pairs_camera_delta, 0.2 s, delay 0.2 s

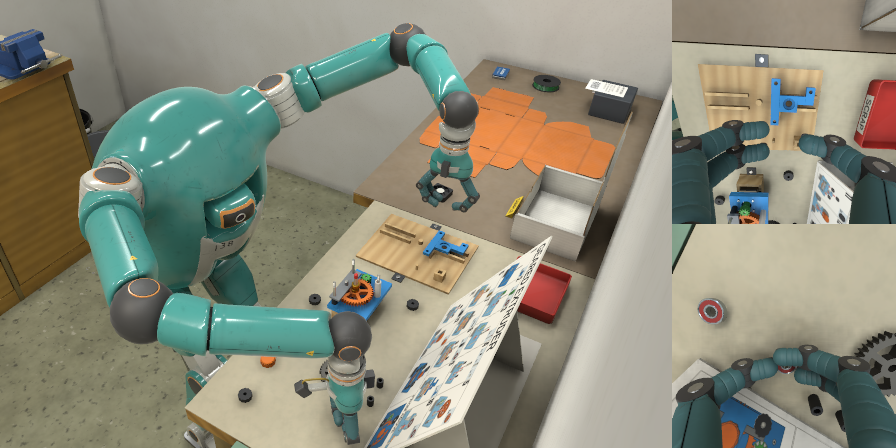R 16 347 1038, -1 77 64, -20 -63 75, 5, tips 0 -15 130, 12 -1 127, -12 17 131. L 239 -38 1301, 0 78 63, 85 32 -41, 26, tips 0 22 130, 12 -21 131, -12 -21 131. Base. Camera 1783, 1 -77 -64

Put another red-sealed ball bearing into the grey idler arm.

R: position x=+0 y=-9 z=-4 grip=-5 thumb thumb_x=+0 thumb_y=+7 thumb_z=-4 index index_x=+0 index_y=-1 index_z=+0 middle middle_x=+0 middle_y=-11 middle_z=-5 | L: position x=+0 y=+0 z=+0 grip=+1 thumb thumb_x=+0 thumb_y=+0 thumb_z=+0 index index_x=+0 index_y=+0 index_z=+0 middle middle_x=+0 middle_y=+0 middle_z=+0 | base forward=+0 left=+0 turn_left=+0.0
